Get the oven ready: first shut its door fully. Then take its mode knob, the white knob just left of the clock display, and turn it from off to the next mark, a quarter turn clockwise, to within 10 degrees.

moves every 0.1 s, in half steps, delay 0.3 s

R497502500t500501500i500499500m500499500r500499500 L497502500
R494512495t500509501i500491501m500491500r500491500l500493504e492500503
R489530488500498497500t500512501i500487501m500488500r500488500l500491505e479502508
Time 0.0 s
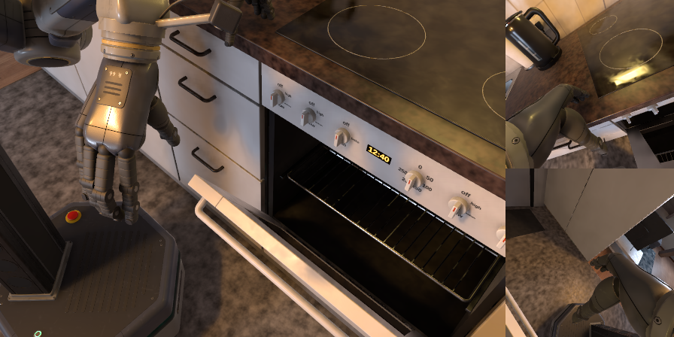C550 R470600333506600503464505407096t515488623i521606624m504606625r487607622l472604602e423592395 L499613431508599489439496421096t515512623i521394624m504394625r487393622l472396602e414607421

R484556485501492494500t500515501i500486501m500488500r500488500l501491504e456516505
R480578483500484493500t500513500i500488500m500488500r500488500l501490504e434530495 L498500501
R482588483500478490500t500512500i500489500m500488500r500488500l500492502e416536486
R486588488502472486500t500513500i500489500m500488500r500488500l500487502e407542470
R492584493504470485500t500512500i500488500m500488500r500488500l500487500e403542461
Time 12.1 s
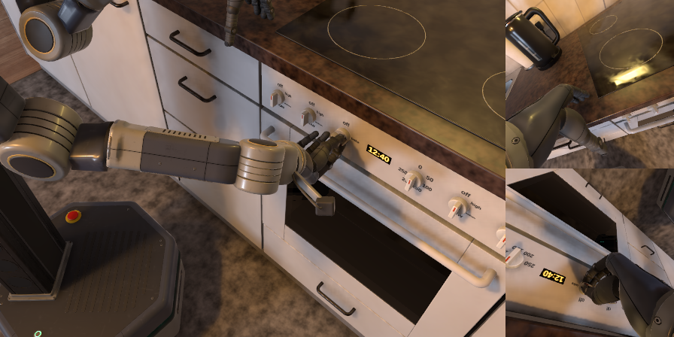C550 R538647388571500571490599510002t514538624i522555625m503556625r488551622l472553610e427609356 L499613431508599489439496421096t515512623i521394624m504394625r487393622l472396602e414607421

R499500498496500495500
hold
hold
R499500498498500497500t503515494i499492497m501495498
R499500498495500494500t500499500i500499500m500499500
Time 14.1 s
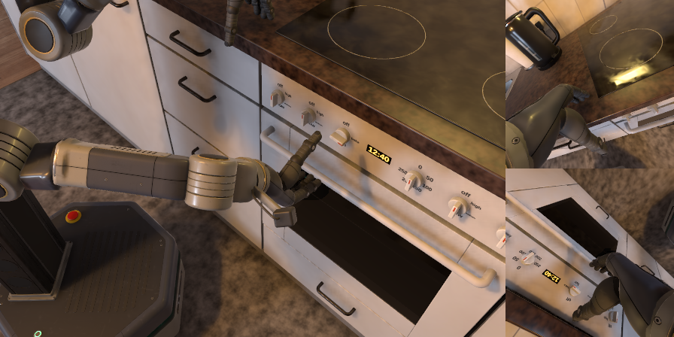C550 R524645374570500571504600496096t515490624i521602625m504604626r487604622l473599605e409615351 L499613431508599489439496421096t515512623i521394624m504394625r487393622l472396602e414607421

R481494482
R490500490l500499501
hold
R498500501l500501500
hold
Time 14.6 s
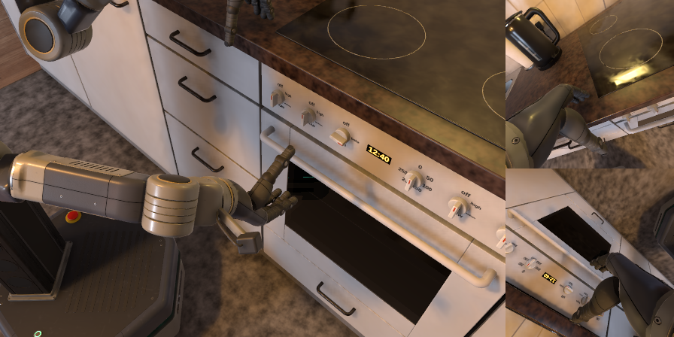C550 R514641364570500571504600496096t515488623i521606624m504606626r487607622l472604602e400616349 L499613431508599489439496421096t515512623i521394624m504394625r487393622l472396602e414607421

hold
R498502501
hold
hold
hold
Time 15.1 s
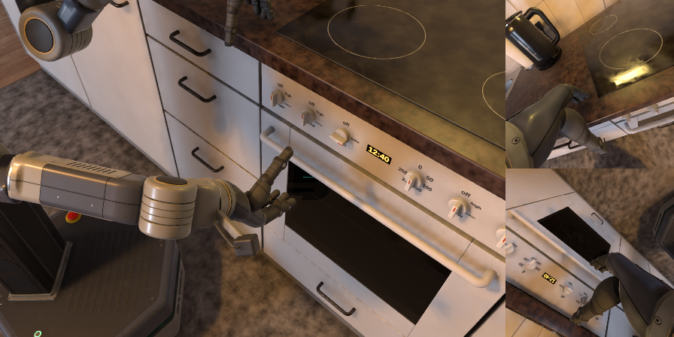C550 R513641363570500571504600496096t515488623i521606624m504606626r487607622l472604603e400616349 L499613431508599489439496421096t515512623i521394624m504394625r487393622l472396602e414607421

hold
hold
hold
hold
hold
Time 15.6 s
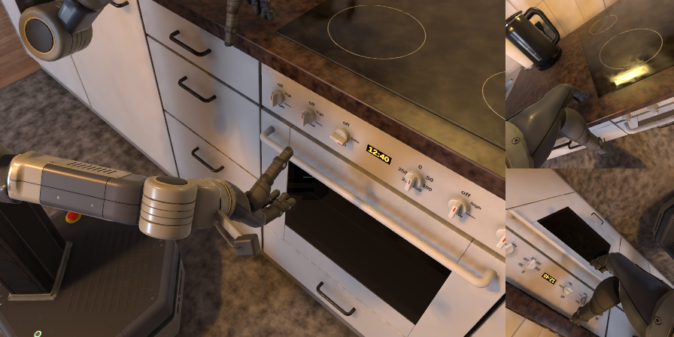C550 R513642363570500571504600496096t515488623i521606624m504606626r487607622l472604603e400616349 L499613431508599489439496421096t515512623i521394624m504394625r487393622l472396602e414607421

done
